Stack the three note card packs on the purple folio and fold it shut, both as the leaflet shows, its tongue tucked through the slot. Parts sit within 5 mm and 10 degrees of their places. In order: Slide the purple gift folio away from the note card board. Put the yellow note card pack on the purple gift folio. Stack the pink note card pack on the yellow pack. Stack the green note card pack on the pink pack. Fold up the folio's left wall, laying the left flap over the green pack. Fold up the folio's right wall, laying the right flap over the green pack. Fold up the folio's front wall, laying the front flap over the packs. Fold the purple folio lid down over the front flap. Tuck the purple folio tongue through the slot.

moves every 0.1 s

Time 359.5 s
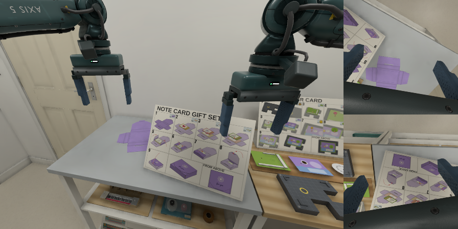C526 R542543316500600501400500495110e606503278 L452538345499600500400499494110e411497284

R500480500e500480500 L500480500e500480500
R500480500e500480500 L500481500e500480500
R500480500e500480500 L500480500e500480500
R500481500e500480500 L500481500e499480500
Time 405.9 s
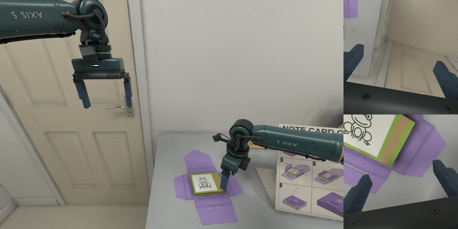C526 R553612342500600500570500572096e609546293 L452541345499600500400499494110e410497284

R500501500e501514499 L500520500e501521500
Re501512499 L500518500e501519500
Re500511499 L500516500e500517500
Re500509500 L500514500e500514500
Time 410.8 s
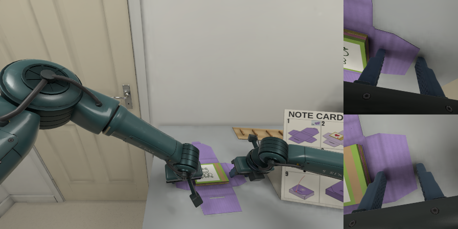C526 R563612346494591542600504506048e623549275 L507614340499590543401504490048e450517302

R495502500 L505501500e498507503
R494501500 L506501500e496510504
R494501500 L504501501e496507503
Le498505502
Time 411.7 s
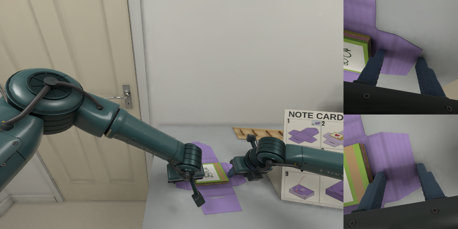C526 R562612346495591542600503505049e622549276 L508614340498591542401503490049e449520303

hold
R497498500
R500499500 L500499499
R503500500 L497499499
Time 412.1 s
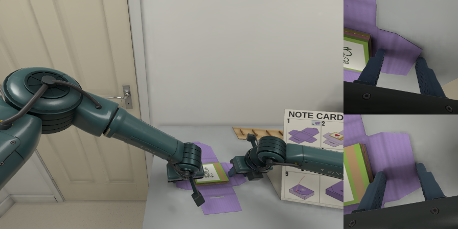C526 R562611346494591542600503506048e622549276 L508613340499591542401503490048e448519303

R503501500 L497501500
R502502500 L498502500
L500502500
R500501500 L500501500
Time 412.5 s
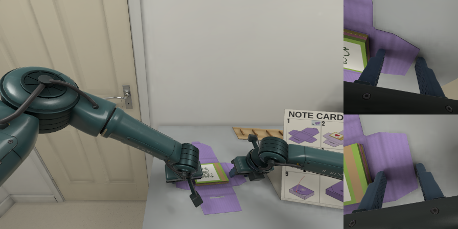C526 R563612346494591542600504506048e623549275 L507613339500591542401504490048e448519304

R498501500 L502501500
R497501500 L503501500
R496501500 L504501500
R495501500 L505501500
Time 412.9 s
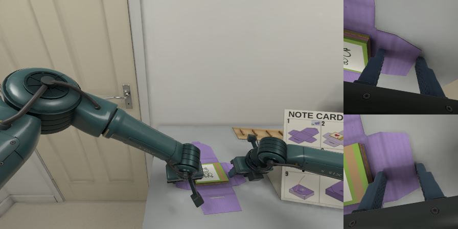C526 R562612346494591542600504506048e623550276 L508614340499590543401504490048e448520304

R495501500 L505501500
R494501500 L506500500
hold
hold
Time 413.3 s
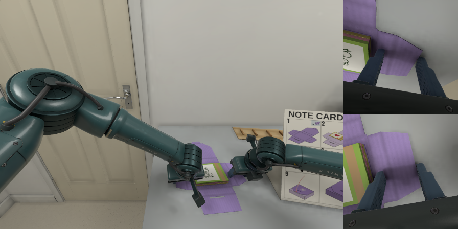C526 R562612346495591542600503505049e622550276 L508614340498591542401502490050e449520304

hold
R494500499500499502500 L505499500500501497500
R494499499500499505500e502497497 L505498501500501494500
R495497499500499508500e504497493 L505496501501501491500
R495496499499499510500e505498491 L505496500501501490500
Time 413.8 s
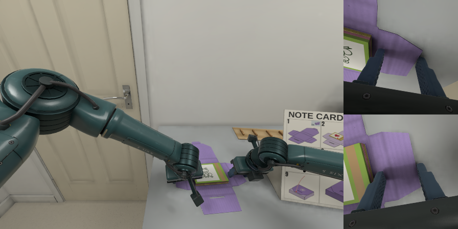C526 R562612346491590542600507505050e623549275 L508613340503590543401508490050e447520304

R495496500499499511500 L505495500501501489500
R495496500499499514500 L504494500502500486500
R495495499499500517500 L504494500502500483500
R495493499499500516500 L505493500501501484500
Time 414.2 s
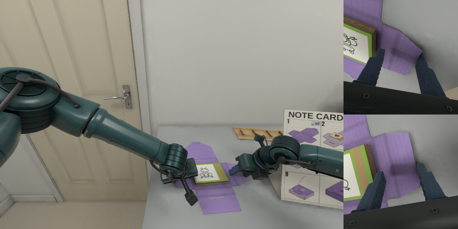C526 R562610346475588540597525505050e626549269 L508612340518588545404525490050e438520304

R493491500500499512500 L506491500501501487500
R491492500500499505500
R489494499500499498500
R488498499500500492500 L504500500
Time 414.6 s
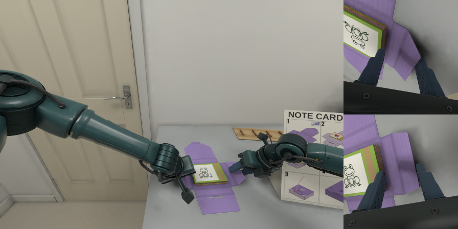C526 R560607346469586540595531506048e626549268 L509609340527585545407535491048e433520304

R491499500501500489500
R494500500501500493500
L500500500
R499500500500500500500
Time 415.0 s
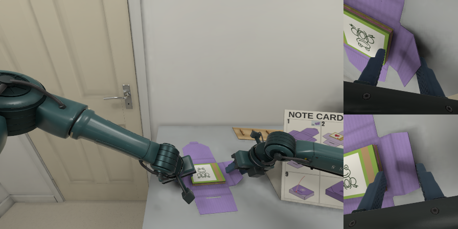C526 R558607346479589541598521506048e624549272 L509609340528585545407535491048e432521304

hold
L500500500500500500462
L500500500500500504500
L500499501499500509500
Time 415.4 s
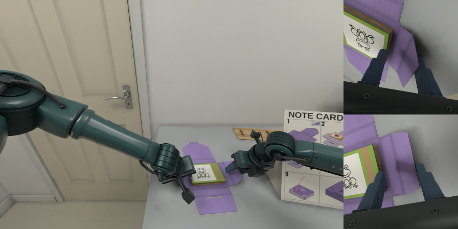C526 R558607346479589541598521506048e624549272 L509609340526585545406533491039e434520304

L500499501498500512500
L499499501498500513500e523491497
L499502500499500511500
L498505500500500508500
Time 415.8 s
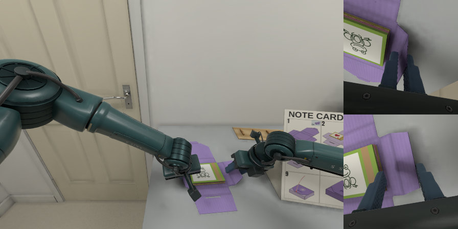C526 R557607346479589541598521506048e624548273 L509609340511589543402516491010e442517303

L498509500499500509500
L500510500499500510500
L502509500499500510500
L502508500499500510500e517511502
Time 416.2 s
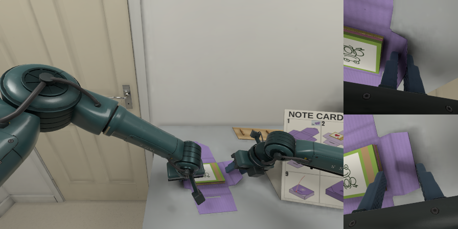C526 R557606346479589541598521506048e624548273 L509612340498591542400503491010e450519303

L502506500499500507500e511512503
L503505500499500504500e505511503
R497500501500499505500
R494500502499499510500
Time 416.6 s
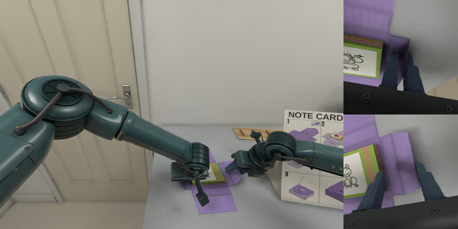C526 R557607346476588541597523506048e625549272 L509614340491591542401494491010e453523304

R492501501499499504500
R492501501500500494500
R494500501501500492500
hold
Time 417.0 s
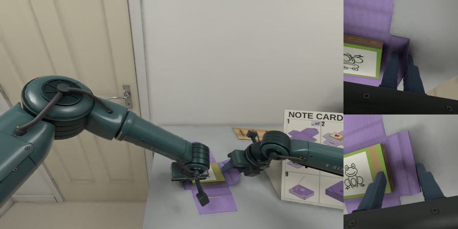C526 R554606346478589541597521507048e623549275 L510614340491591542401494491010e453523304

hold
hold
hold
R501502500500500498462
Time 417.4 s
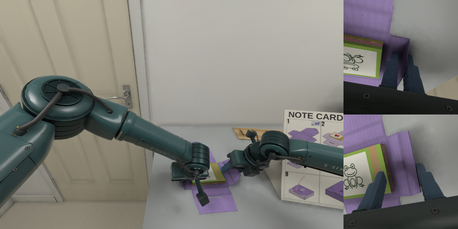C526 R554606346478589541598521507048e623549275 L509614340491591542401494491010e453523304

R501503499500500496500
R501505500501500494500
R502507500501500493500e495498508
R501509500500500492500e493498511
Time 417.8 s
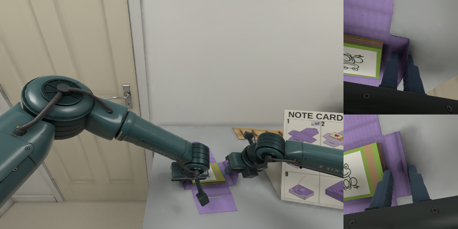C526 R555609346486590542599513507020e622549277 L509614340491590542401494491010e453523304

R500509501500500490500
R499509501501500489500
R498508500501500491500
R498506500500500494500
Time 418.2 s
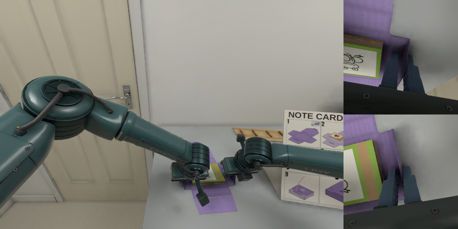C526 R554612346499591542600498507010e618549283 L510614340491591542401494491010e453523304

R498504500500500496500
R498504500 L501501500500500499500
L500498500500500497500
L498495500501500492500
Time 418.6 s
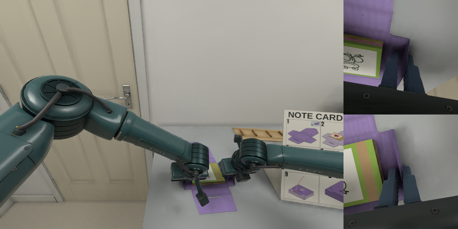C526 R554612346502590543600494507009e616549285 L509614340492591542401496491010e452522304

L494492501501500487500
L492491501501500484500
L493492500502500484500
L496495500501500489500
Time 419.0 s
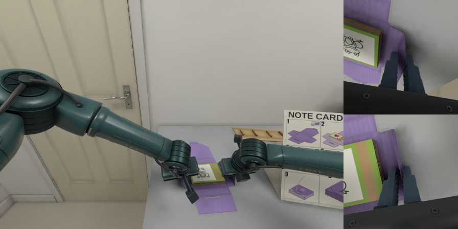C526 R554612346502590543600494507009e617549285 L507610340512589544402517491010e438520304

hold
hold
hold
hold
hold
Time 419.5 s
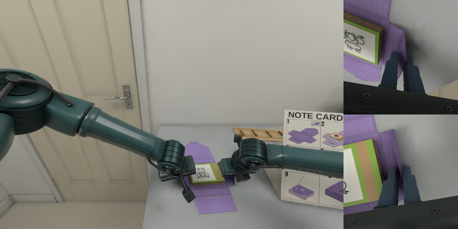C526 R554612346502590543600494507009e616549285 L506610340515589544403521491010e436520304

L500500501500500499540
L501499502500501499540
L503499502500501499540
L504500501500500499540
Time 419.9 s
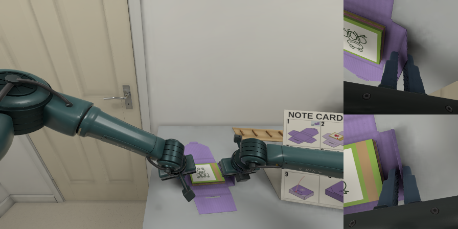C526 R554612346502590543600494507009e616549285 L507609341517588544403523492010e435520304

L506502500500500500540
L508503501500500500540
L510503501500500500540
L511503501501500500540
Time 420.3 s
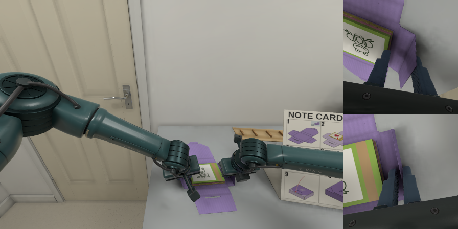C526 R554612346502590543600494507009e616549285 L511610341517588544403523492038e438521305

L512503501504499500540
L513502501508498501532
L512501501510498501500
L511499501510498501500
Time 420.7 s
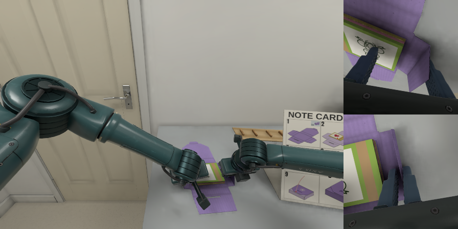C526 R554612346502590543600494507009e616549285 L516611341515583554403523492074e445522305

L508497501508498500500
L506495500505498500500
L506494500505499501500
L508495500506499501500
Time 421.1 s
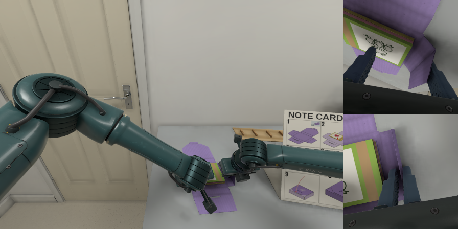C526 R554612346502590543600494507009e617549285 L519608341512577562403522491075e451522304

L509497500507499500500
L509498500507499500500e510506500
L508498500506499500500e506510502
L506498501504499500500e503509502
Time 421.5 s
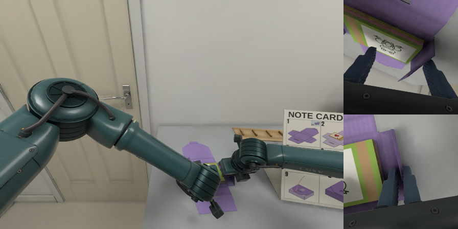C526 R554612346502590543600494507009e616549285 L522607341510571569403522492074e455524304

L504497501503499500500e502505501
L502496500e501501500
L501495500501500501500e502497499
L502496501501500502500
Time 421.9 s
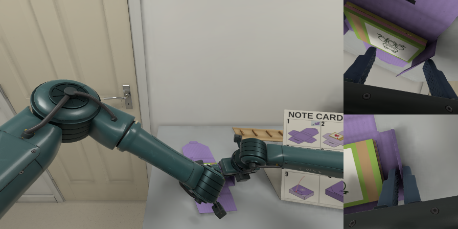C526 R554612346502590543600494507009e617549285 L523605341509570571403521492074e456524304

L503498501500500503500
L504499501500500505500e506505500
L503501501500500505500e505509501
L503504500499500505500e504512502
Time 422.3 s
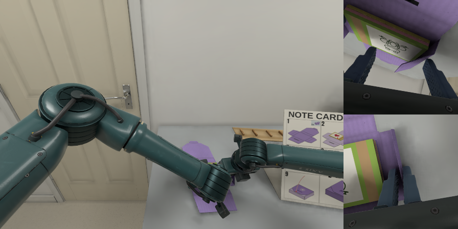C526 R554612346502590543600494507009e616549285 L524605341504570571401515491074e458526304

L502505500499500504500e504511502
L502505500500500504500e504508501
R500502500499500502500 L502503500500500503500e503508501
R500499500499500504500 L501503500500500502500e500509502
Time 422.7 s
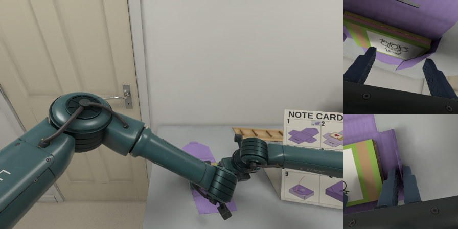C526 R554612346501591542600496507010e617549284 L525606341501570571401509491074e460530304

R503496500499500508500 Le498507502
R506493500499500513500
R508491501499501516500
R507492501499500516500
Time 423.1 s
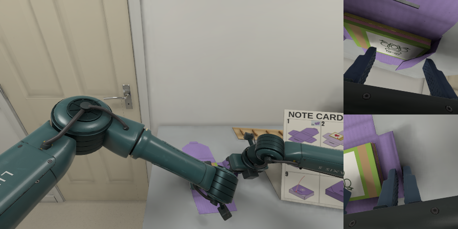C526 R556609346484590541599515506010e622549277 L525607341500570571401509492074e459531305

R504495501499500510500
hold
R500500500
hold
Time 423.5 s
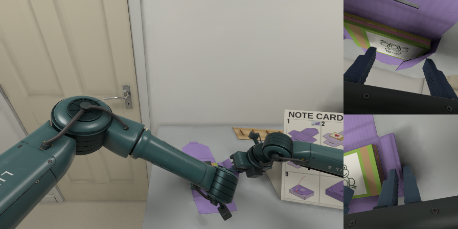C526 R557608346478589541598521507010e624549273 L525607341500570571401509491074e459531305

hold
hold
R498503500501500495500 L499500501
R496505500501500490500 L499499501
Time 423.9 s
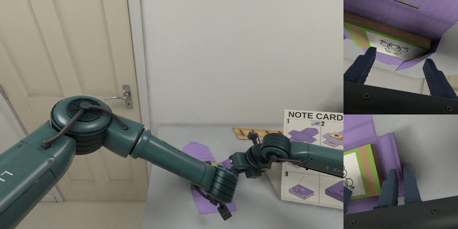C526 R556609346483589541598516507010e623549274 L525607341500570571401509491074e459531305

R494507500501500489500 L499498501500499500500
R494507500501500489500 L499497500
R496507499501500489500e489498517 L499496500
R497506500500500490500 L497496500
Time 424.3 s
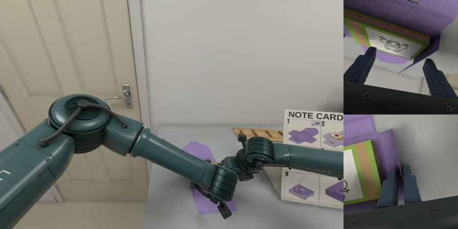C526 R554612346498591542600500507010e619549282 L524605341499570571401509491074e459530305

R497505500500500493500 L496496500
R498504500 L496496500
R499504499500500499500
hold
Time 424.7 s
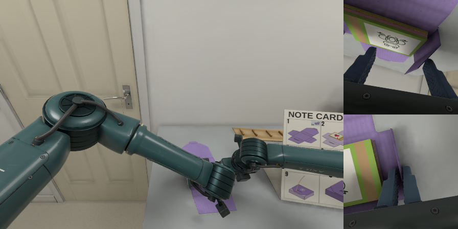C526 R554612346502590543600494506009e617549285 L523604341499570571401509491074e457529305

L500500500
hold
L500500500500500500476
L497499501
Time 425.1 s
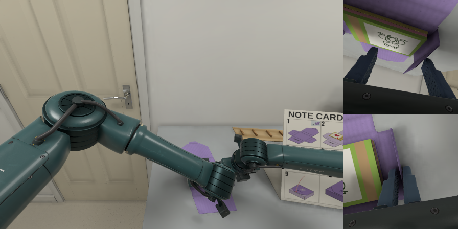C526 R554612346502590543600494506009e617549285 L523604341499570571401509491066e457529305

L496497501
L500498501499500501500
L505501500499500502500
L507503500500500502500
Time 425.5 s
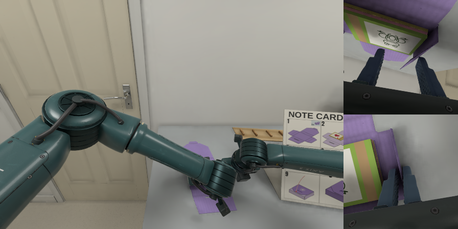C526 R554612346502590543600494506009e617549285 L523603341498571571401507491050e457529305

L506504501500500502500
L505505501500500503500
L503506500499500503500
L502507500499500503500
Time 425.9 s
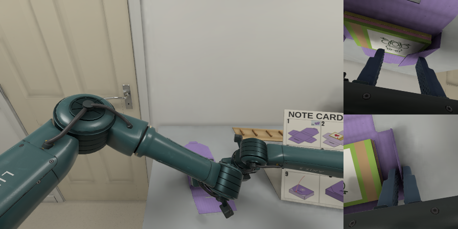C526 R554612346502590543600494506010e616549285 L525605341495571570401503490050e461530304

L501506501e502508501
R499502499499500501500 L501506500500501502500e500511502
R499499499499500503500 L501504501500500502500e499511502
R502496500498500508500 L500502501e500507501
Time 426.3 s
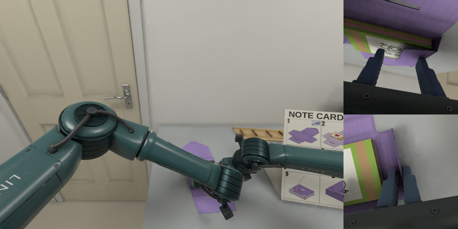C526 R554612346499591542600498507010e617549284 L525607341494571570400500491050e461534305

R506493500498500514500 L500501500
R508492501499500516500
R507492501499500515500
R504495500499500509500
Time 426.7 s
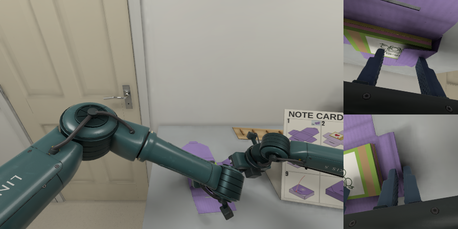C526 R557608346480589541598519507010e623548275 L525607341493571570400500491050e461534305

R502497500500500504500
hold
R500500500
hold
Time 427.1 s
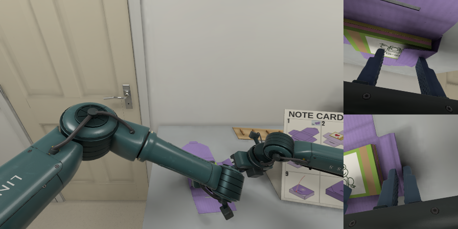C526 R557608346478589541598521507010e624548273 L525607341493571570400500491050e462534305

L500500500
L499498500
L498496500
L497496500
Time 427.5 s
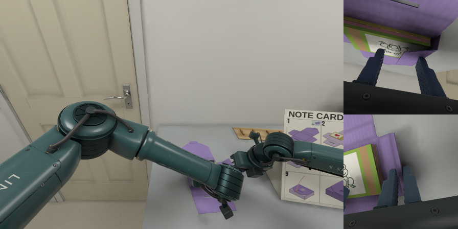C526 R557608346478589541598521507010e624548273 L525606341494571570400500491050e461534305

L496496500
L497497500
hold
hold
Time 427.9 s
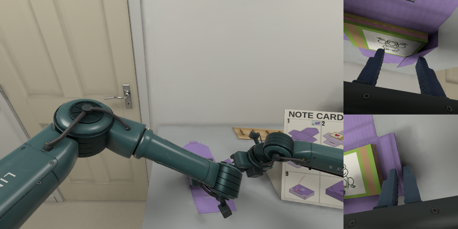C526 R557608346478589541598521507010e624548273 L524605341494571570400500491050e460533305

R500499503499500500540 L495500500500501500481
R500497507498500500540 L490499499
R501497510497499500540 L489500500
R502498510496499499540 L492501500
